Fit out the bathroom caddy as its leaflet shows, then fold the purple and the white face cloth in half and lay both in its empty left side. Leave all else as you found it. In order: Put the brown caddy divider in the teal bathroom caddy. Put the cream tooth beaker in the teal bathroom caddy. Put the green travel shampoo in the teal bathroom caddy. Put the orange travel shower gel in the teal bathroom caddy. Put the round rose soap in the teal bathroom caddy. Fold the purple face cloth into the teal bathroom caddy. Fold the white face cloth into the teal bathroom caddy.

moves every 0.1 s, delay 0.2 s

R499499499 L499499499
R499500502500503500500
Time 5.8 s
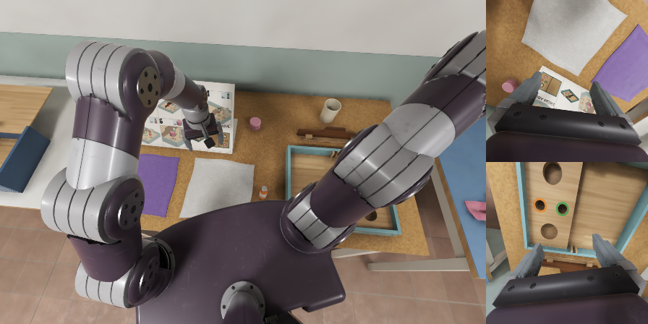C565 R606670329499600499403499476094e575555303 L468668346499600499403499477094e458556304

R498501506500507500500
R497502511500512500500
R497504515500516500495
R497504517501518500500
R496505518501519500490
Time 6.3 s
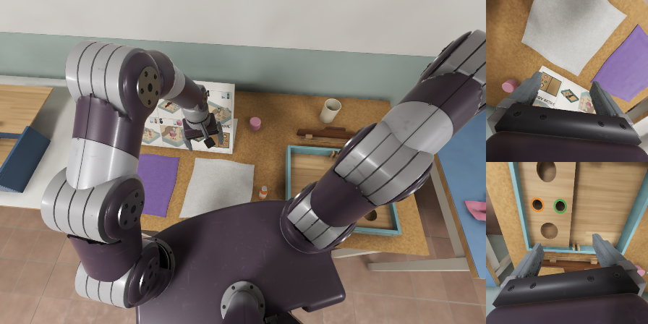C565 R605671332499600499401499489089e575556305 L468668346499600499403499477094e458556304

R496504519501519499500
R496505519500519500490
R497504519501519500500
R496505518501519500489
R496505518501519500500
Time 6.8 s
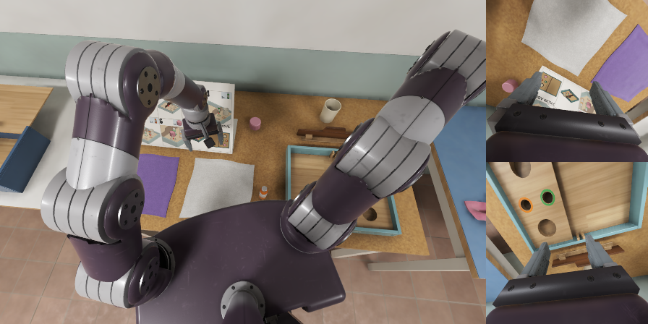C565 R604674342499600499403499524069e575560312 L468668346499600499403499477094e458556304

R496504519501519500490
R497504518500519500500
R496504518500519500490
R496505518501519500500
R496505519501519499500
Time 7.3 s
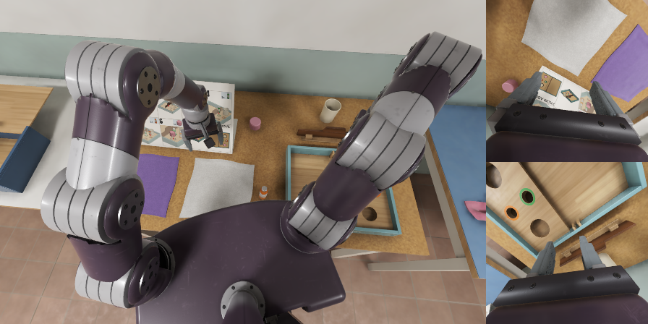C565 R602677353499600499417500556038e575565318 L468668346499600499403499477094e458556304

R497504518501520500500
R497504518501519500500
R497504519501519500500
R496505519501519500500
R496505519501519500500
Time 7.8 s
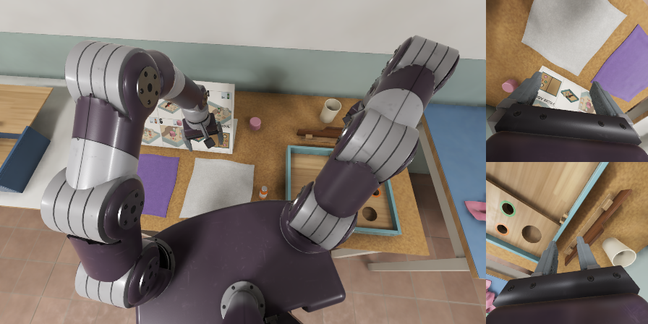C565 R601680363500600499441500581038e574570324 L468668346499600499403499477094e458556304

R496505518501519500500
R496504518501519500500
R496504518501519500500
R497504518500519500500
R497505518500519500500
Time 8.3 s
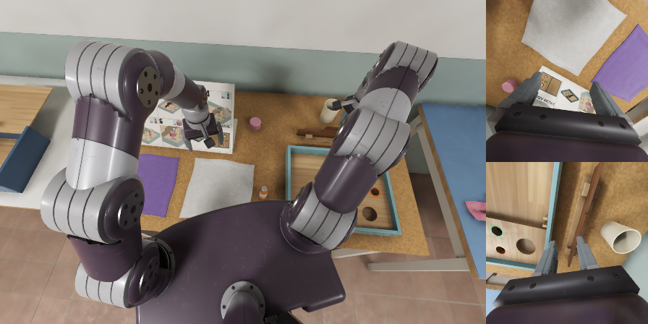C565 R600683373499600500473500596038e574577330 L468668346499600499403499477094e458556304

R496507517501519500500
R497509515501518499500
R498511510501514499500
R499513505501509500500
R499510501501505500500
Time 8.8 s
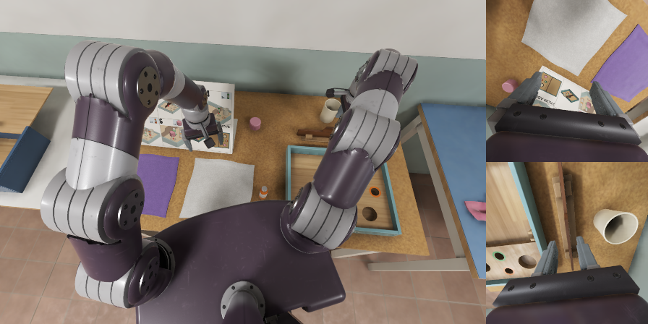C565 R598687382500600499507501600038e573585335 L468668346499600499403499477094e458556304

hold
hold
hold
hold
hold
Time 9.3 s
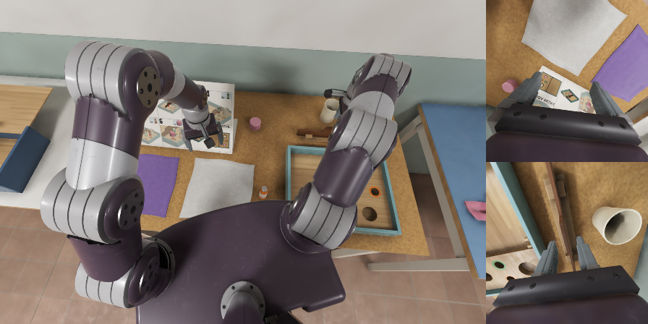C565 R598691383500600500513500599038e573588337 L468668346499600499403499477094e458555304

hold
R499497498
R499497497
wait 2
R500501499
R503510499500498500500
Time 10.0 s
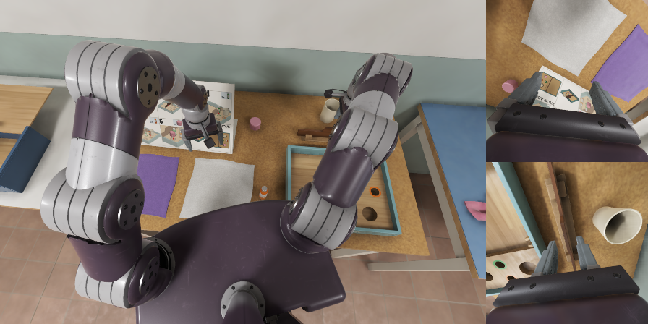C565 R598691383500600500513500599038e573588336 L468668346499600499403499477094e458556304

R507521498500497500500
R506529497500498500500
R504531498
R501528499
R499522499
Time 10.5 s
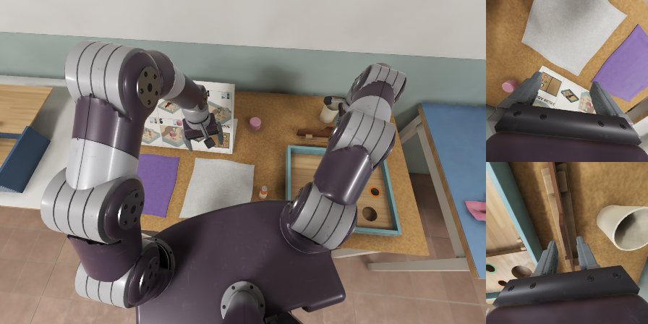C565 R601700383500600499510501599038e575595337 L468668346499600499403499477094e458556304

R499512499
hold
hold
R499498499500499500500
hold
hold
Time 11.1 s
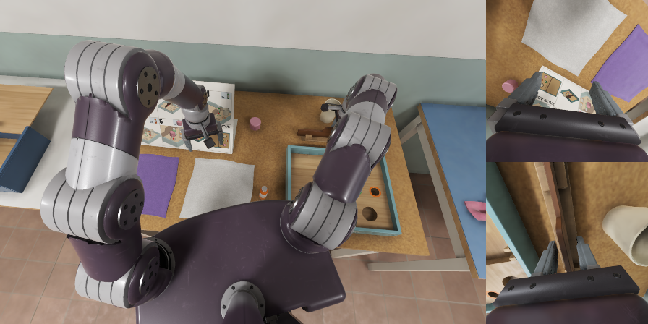C565 R601709383500600500510500599038e576603338 L468668346499600499403499477094e458555304

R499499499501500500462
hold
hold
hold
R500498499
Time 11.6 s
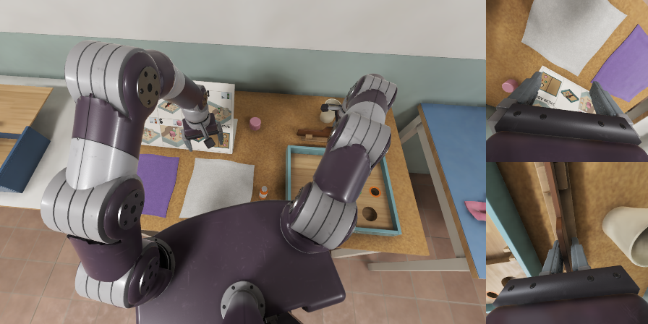C565 R601709383500600500510500600012e576603338 L468668346499600499403499477094e458556304

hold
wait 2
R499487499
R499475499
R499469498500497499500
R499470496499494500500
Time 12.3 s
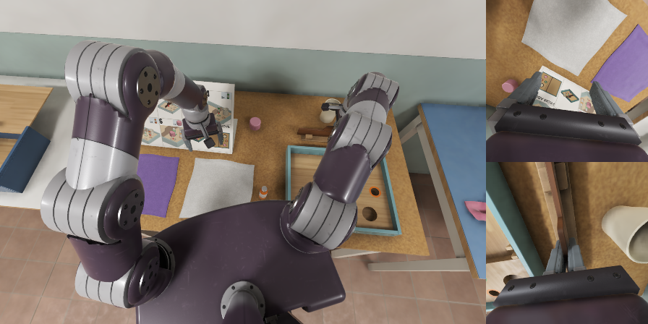C565 R601706382500600500510500599012e575602338 L468668346499600499403499477094e458556303

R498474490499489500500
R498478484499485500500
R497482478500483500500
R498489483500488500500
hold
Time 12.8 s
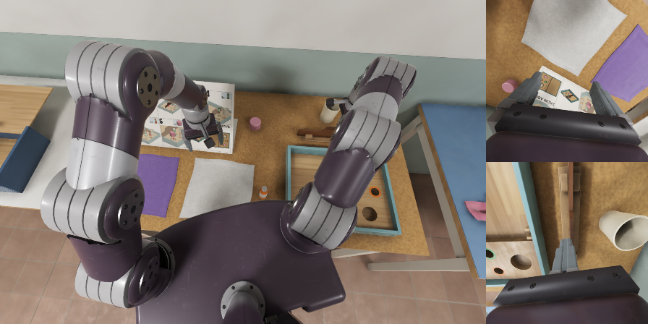C565 R600693378500600500492500600000e574588335 L468668346499600499403499477094e458556304

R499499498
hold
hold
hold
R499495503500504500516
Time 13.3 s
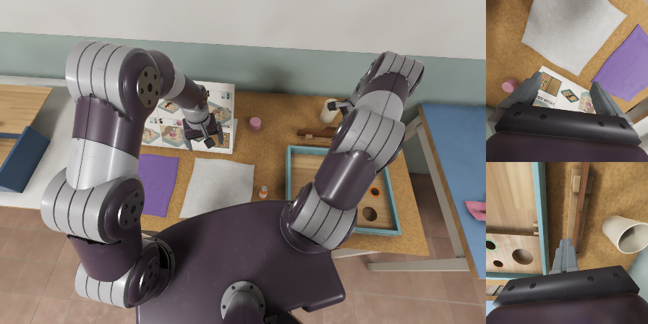C565 R600691375500600500485500599000e574584333 L468668346499600499403499477094e458556304

R499492508500509500538
R500490515500514500500
R500491516500516500500
R500499512500512500500
R499508505501507500500
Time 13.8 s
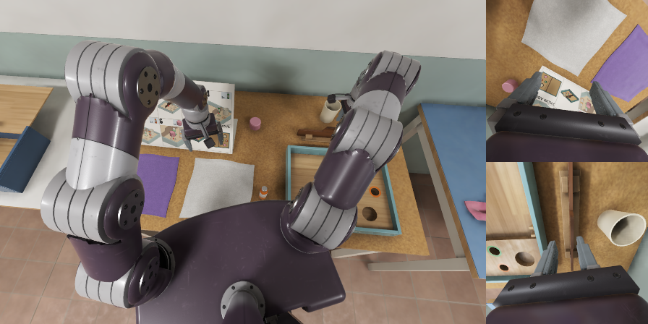C565 R600688380500600500499500600038e574585334 L468668346499600499403499477094e458556304

R499508501501503500500
hold
hold
hold
R499510498500501500500
R499522498
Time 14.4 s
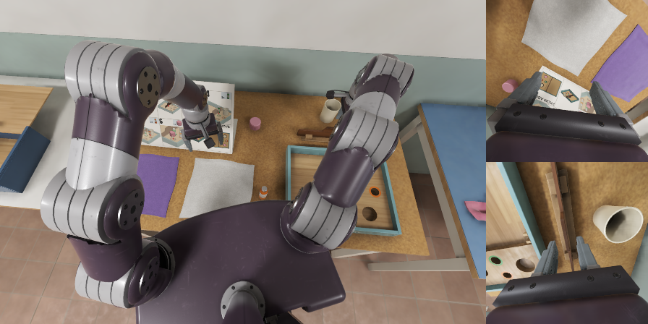C565 R600691383500600500509500600038e574588336 L468668346499600499403499477094e458555304

R499531499
R500531500
R499527499
R499521498
R499511498
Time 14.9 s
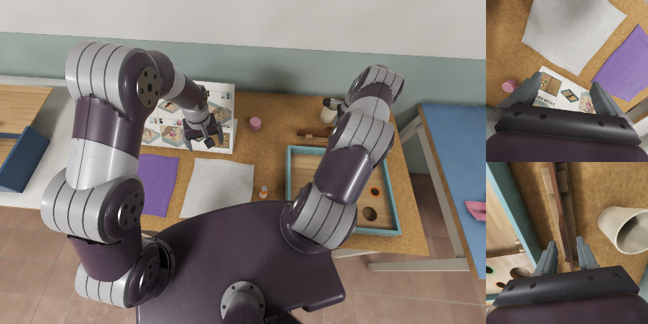C565 R600702383500600499510501600038e575598338 L468668346499600499403499477094e458556304

hold
hold
hold
R499499499500500500462
hold
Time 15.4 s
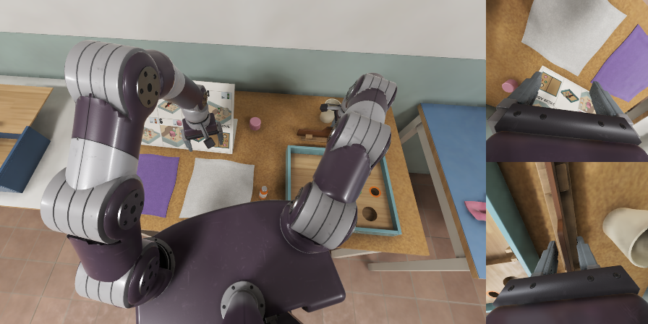C565 R600708382500600500510500600038e575603338 L468668346499600499403499477094e458555304

hold
hold
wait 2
R499487499
R499475499
R500469498501498500500
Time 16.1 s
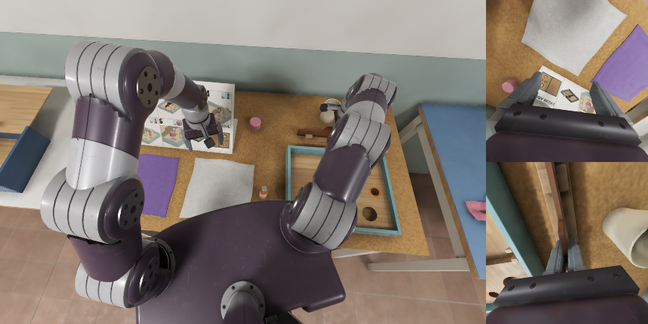C565 R600708382500600500510500600011e575603338 L468668346499600499403499477094e458556304

R499469496500494500500
R499473490500489500500
R498477484500485500500
R497482478499483500500
R497484475499482500500
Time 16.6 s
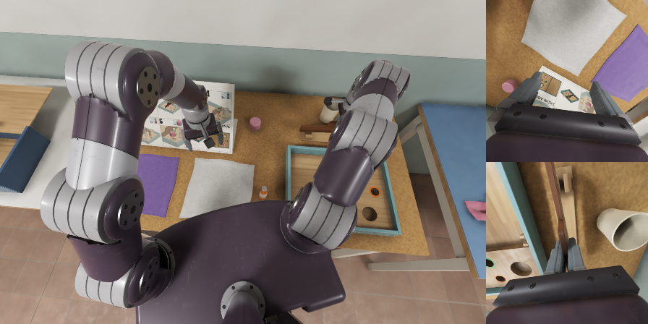C565 R600695381500600501501499600011e574590336 L468668346499600499403499477094e458556304

R497487472499481500500
R497488471500481500500
R497489471499481500500
R497490471499482500500
R497492470499481500500
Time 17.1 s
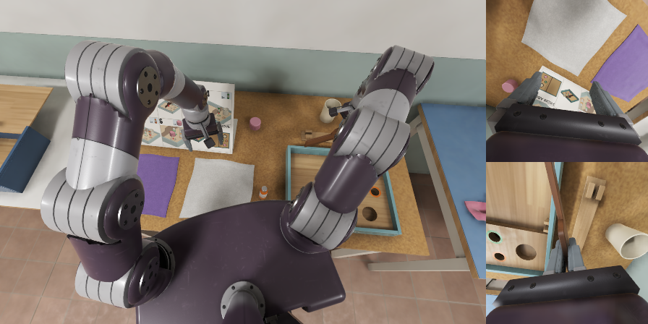C565 R598688369500600501469499595011e574578329 L468668346499600499403499477094e458556304

R497493471500481500500
R497494470499481500500
R497495470499482500500
R497496470499482500500
R497497470500482500500
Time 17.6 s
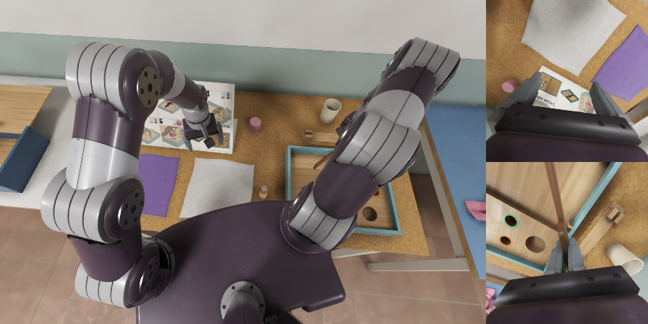C565 R597684354500600501438499579011e574569322 L468668346499600499403499477094e458556304

R497499470500482500500
R497500470499481500500
R497502470499481499500
R497502470500481499500
R496503470500482500500
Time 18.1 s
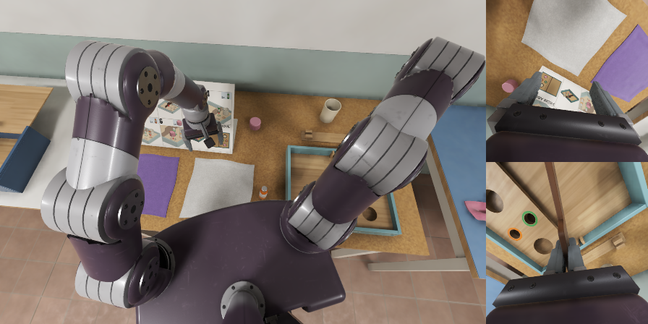C565 R595684339499600501416499554011e575564314 L468668346499600499403499477094e458556304

R497503471499482500500
R497507472499482500500
R497510477499484499500
R498513485500489499500
R499514492500493500500
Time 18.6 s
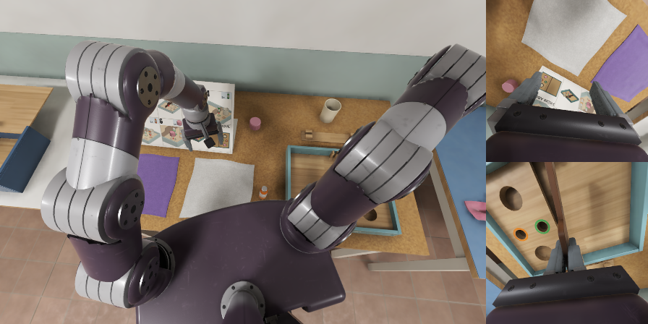C565 R594687324499600501403499522011e577563308 L468668346499600499403499477094e458556304

R499509497
hold
hold
hold
R499500499501500500500
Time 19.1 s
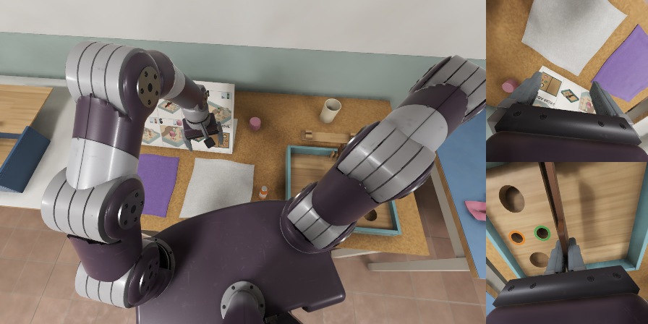C565 R593692320499600500401499511011e579567308 L468668346499600499403499477094e458556304

R498502500503500500500
R498504501505500499500
R499504500
R499504499
R499504499
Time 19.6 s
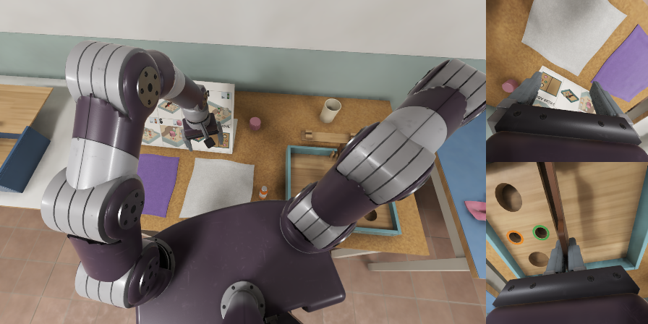C565 R593694321500600504401500511011e579569307 L468668346499600499403499477094e458556304

R500504499
R500504497
R499504495
R499504496
R499504497
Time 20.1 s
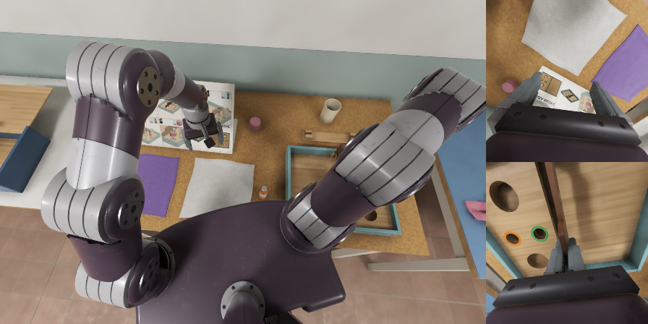C565 R593696321500600505401500511011e579571306 L468668346499600499403499477094e458556304

R498505498
R498505498
R499505498
R499505498499500500500
R499505499497500500500
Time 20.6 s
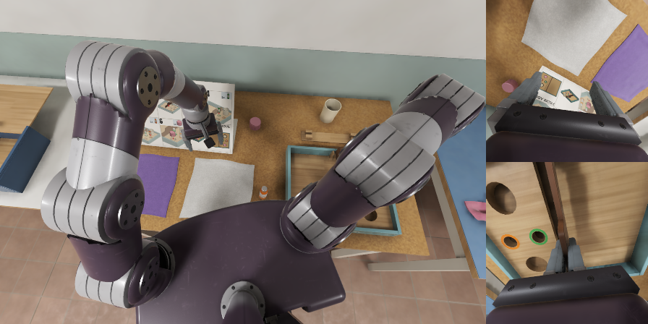C565 R593699320501600505401500511011e579574306 L468668346499600499403499477094e458556304

R499505499497500500500
R500505500498500500500
R499505500498500500500
R499505500
R499505499
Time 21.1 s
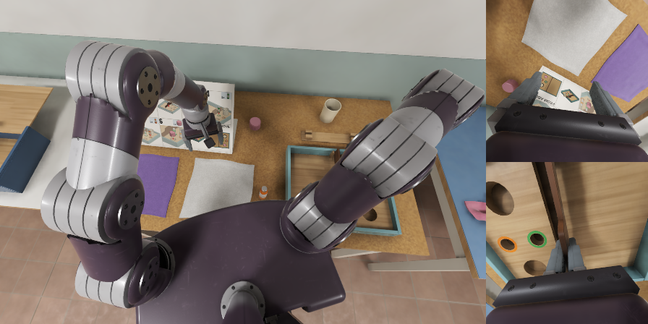C565 R593702320500600501401500510011e583576311 L468668346499600499403499477094e458556304

R500505499
R499505499
R499504499
R499504499
R499504499
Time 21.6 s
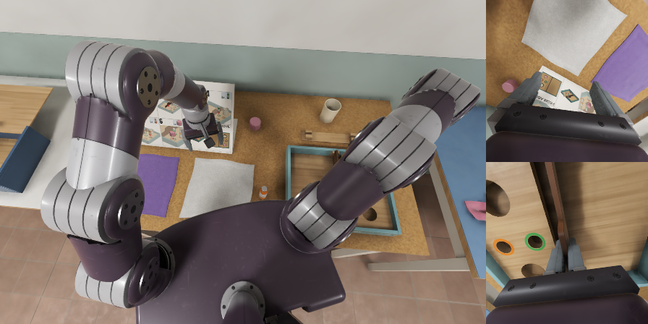C565 R593706321500600500401500511011e586579314 L468668346499600499403499477094e458556304

R499505499
R499504499
R499499499
hold
hold
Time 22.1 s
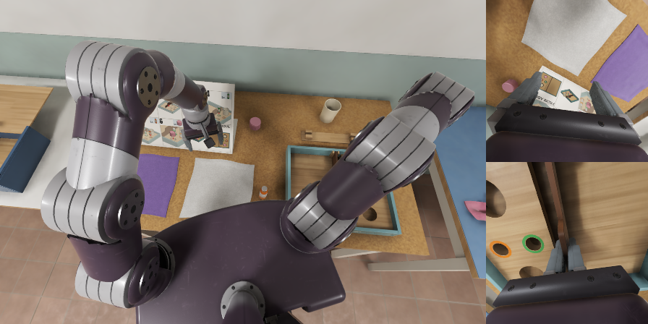C565 R593708321501600500401501511011e586581315 L468668346499600499403499477094e458556304

R500499499
hold
hold
R500499499500500500518
R500499499
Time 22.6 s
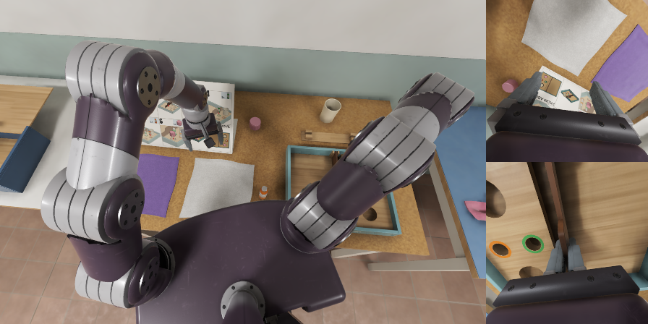C565 R593708321500600500401500511011e586581314 L468668346499600499403499477094e458556304

hold
hold
hold
hold
R499488499
R499476499
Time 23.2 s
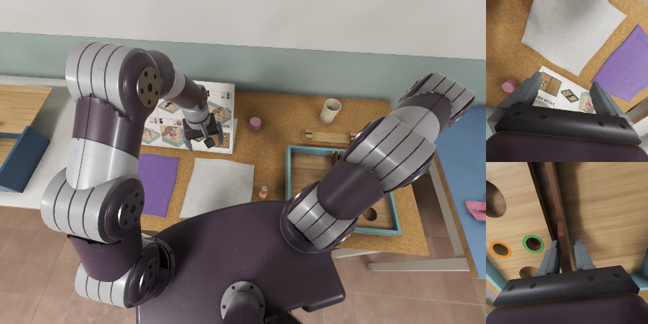C565 R593708321500600500401500511029e586581315 L468668346499600499403499477094e458556304

R500468501
R500467505501501500500
R501472520502503499500e493475509 Le500500499
R502479536503504498518e489484517 Le500501498
R503487548503505497500
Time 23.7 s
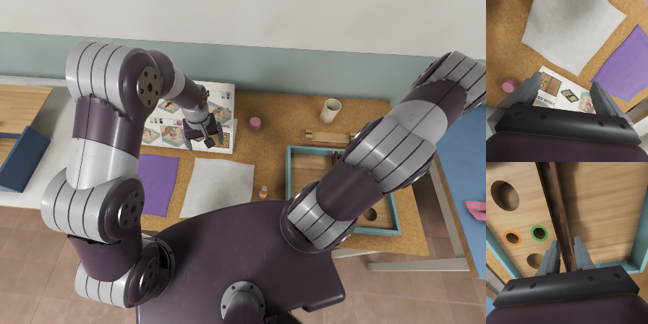C565 R593695323501600501401500512029e584570314 L468668346499600499403499477094e458556304

R504492554504505497535
R503493555505505498500
R503494555505505499520
R503494554505505499500
R503494554506505499508
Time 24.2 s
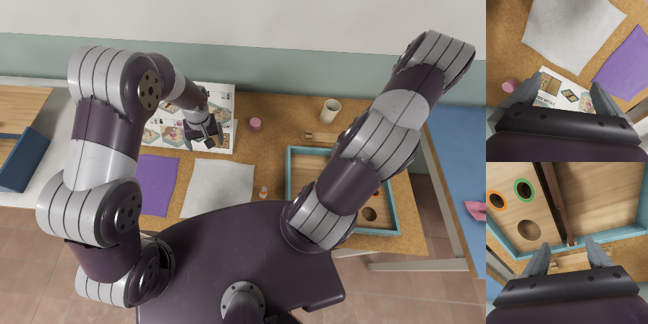C565 R596690349505600507402504521081e578567323 L468669346499600499403499477094e458557303

R502494554506505499500
R503494555506505499500
R503494556506506499500
R503494554507505499500
R503494554507505499500
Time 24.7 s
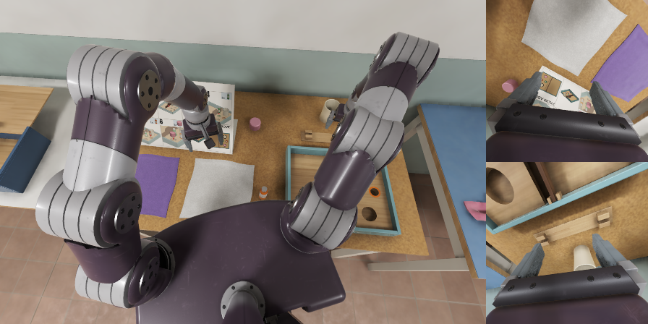C565 R598688377508599514405504530094e573574332 L468669346499600499403499477094e458557303

R503494554506505500500
R503496552506505500500
R503499548506504500500
R501507533505503500500
R500513516
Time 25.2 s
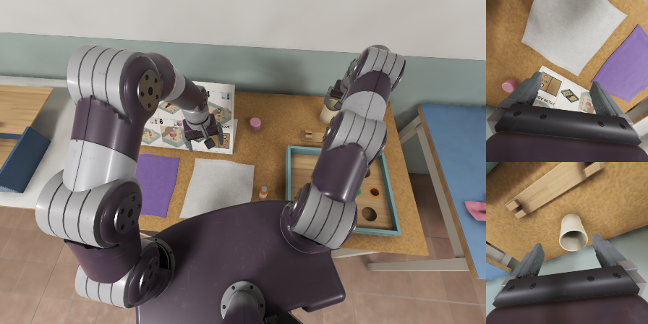C565 R601686405511597522408501540094e570587341 L468669346499600499403499477094e458557303

R500509505
hold
R499499499
hold
hold
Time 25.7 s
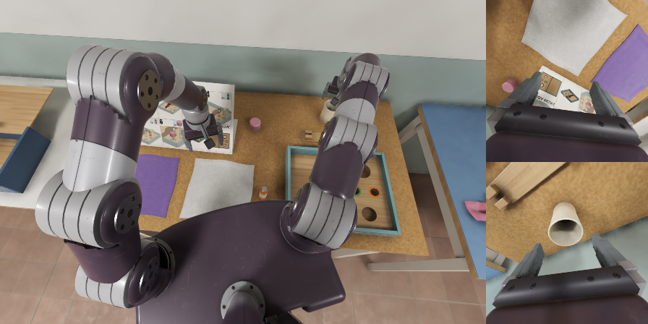C565 R601690412511596525409500541094e570598344 L468669346499600499403499477094e458556303

hold
R500510500
R500522502
R500529502
R499530501
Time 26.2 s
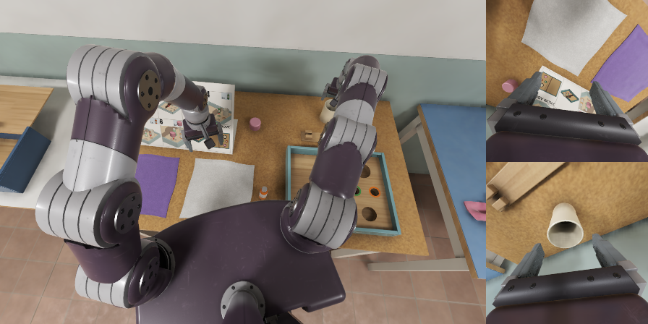C565 R601693413511596525409500541094e570600344 L468669346499600499403499477094e458557303

R499527499
R499521498
R499512498
hold
hold
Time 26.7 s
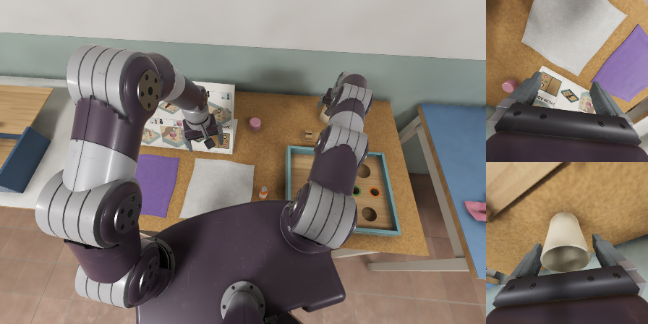C565 R601708413511596525409500541094e570615344 L468669346499600499403499477094e458557303

hold
R499498498500500500460
R500498498500500500460
R500499499500500500460
R499499499501500500490
R499499499501500500490
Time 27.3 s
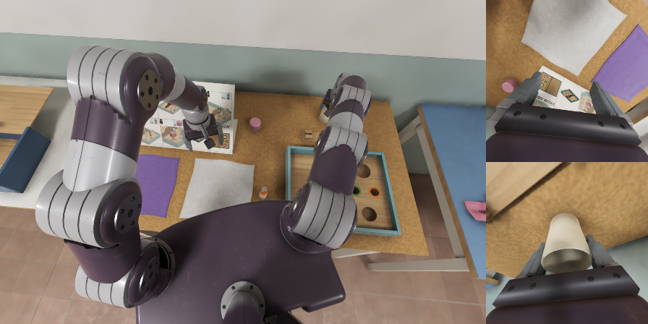C565 R601708413511596525409500541071e570617344 L468669346499600499403499477094e458557303

R499499498500500500490
hold
hold
hold
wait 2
R500488497
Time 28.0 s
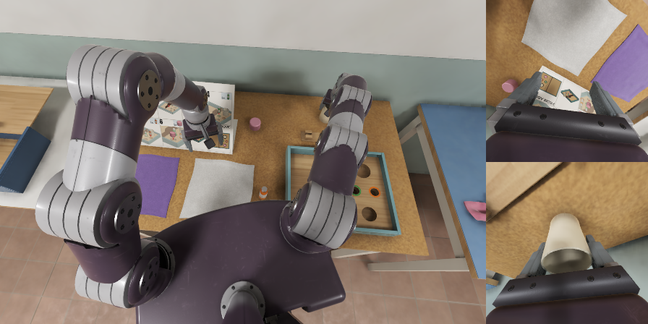C565 R601708413511596525409499541071e570617344 L468669346499600499403499477094e458557303

R502477492500501499500
R506469480501503499500
R509471465500505500500
R513473455500506500500
R515478451499507500500
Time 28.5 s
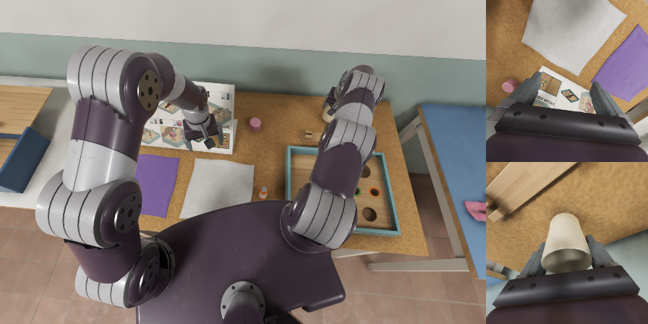C565 R603700408513596526410500544071e571605343 L468669345499600499403499477094e458557303

R516482450499508500500
R515485450499508501500
R515488449499508500500
R516490447499509500500
R517493447499510500500
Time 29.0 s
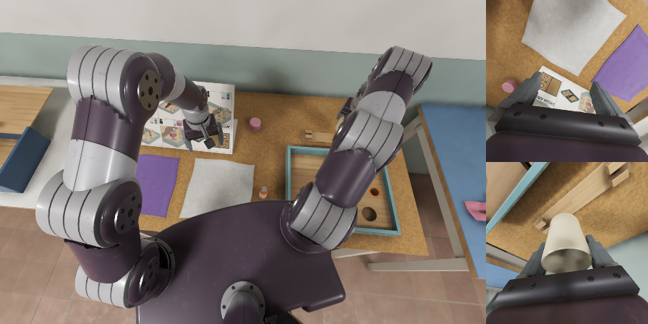C565 R610690383515596524417500555071e577582334 L468669346499600499403499477094e458557303

R517496447500511500500
R517499447500511500500
R517502447499511500500
R517505449499511500500
R515508453499511500500
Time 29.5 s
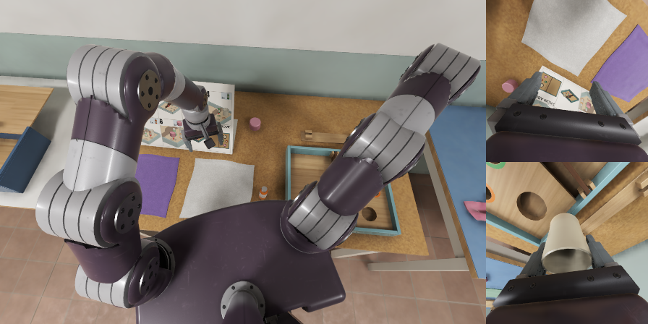C565 R618689356520596521428500569071e583572322 L468669346499600499403499477094e458557304

R510513467500508500500
R506515483
R503511494
hold
hold
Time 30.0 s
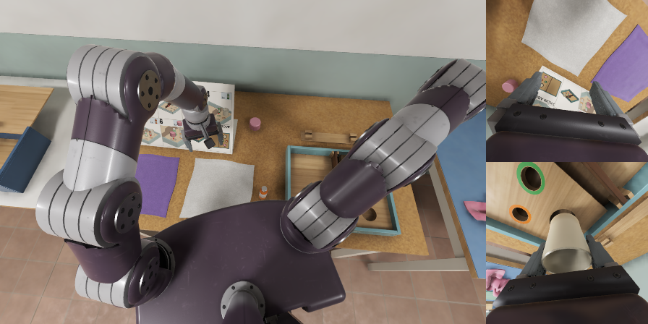C565 R623695341522596517437500578071e590574315 L468669346499600499403499477094e458557304

hold
hold
R501501499
R502503498
R502504498
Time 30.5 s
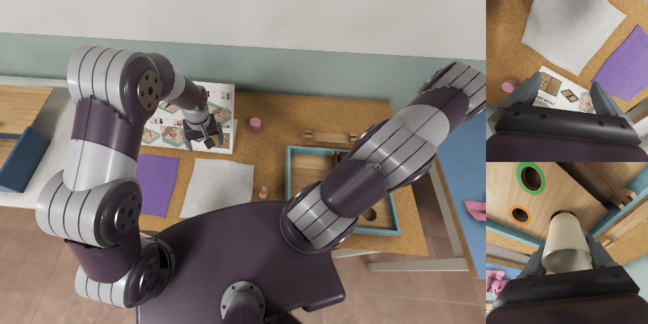C565 R623695340522596518437500578071e591575314 L468669346499600499403499477094e458557304

R501503499500500500500
R500503499
R499504499
R499504498
R499504499
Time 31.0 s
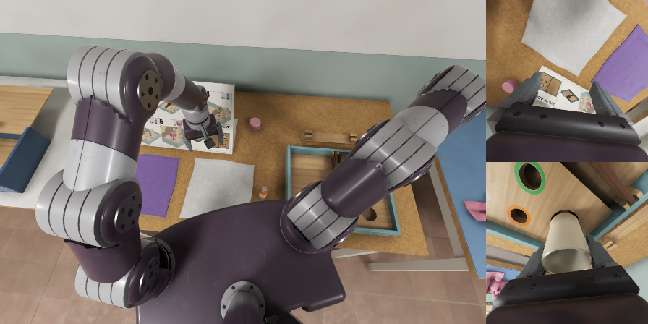C565 R624698340522596517437500578071e592577315 L468669346499600499403499477094e458557304

R499504499
R499504499
R499504499
R499504499
R499504499
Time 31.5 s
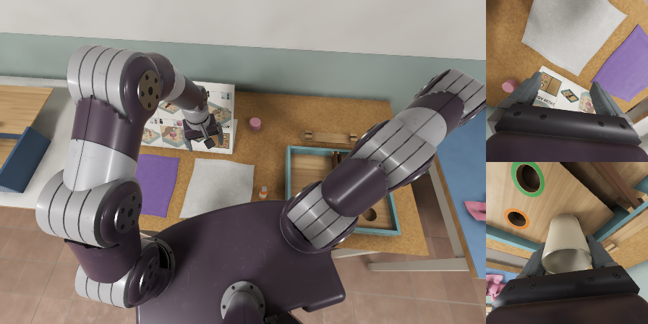C565 R624701340522596517437500578071e593580315 L468669346499600499403499477094e458557304

R499504499
R499504499
R499504499
R500504499
R500504499
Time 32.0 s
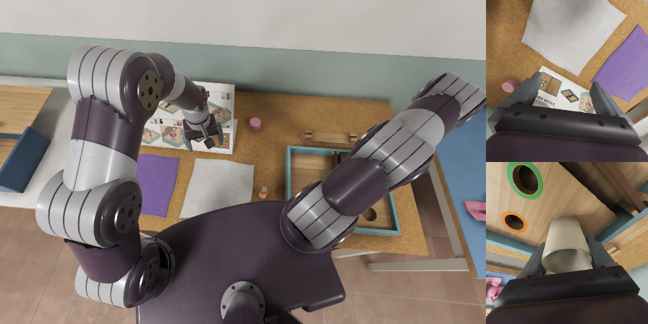C565 R624704340522596517437500578071e593582316 L468669346499600499403499477094e458557304

hold
R499501498
hold
hold
R500499499
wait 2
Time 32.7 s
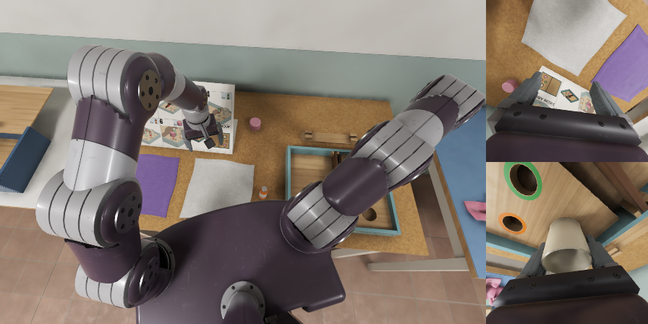C565 R624705341522596518438500578071e594584316 L468669346499600499403499477094e458557304

R499499499
hold
hold
hold
hold
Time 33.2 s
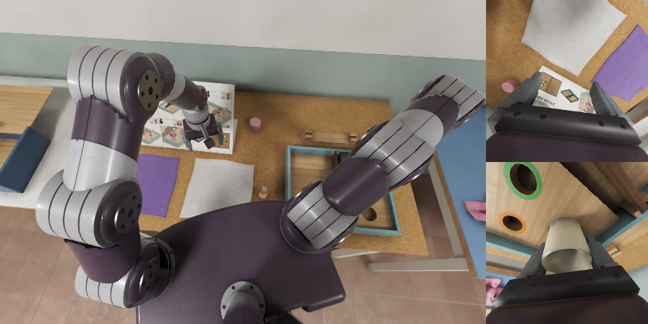C565 R624705341522596517437500578071e594584316 L468669346499600499403499477094e458557304

hold
R500499499500500500516
hold
hold
hold
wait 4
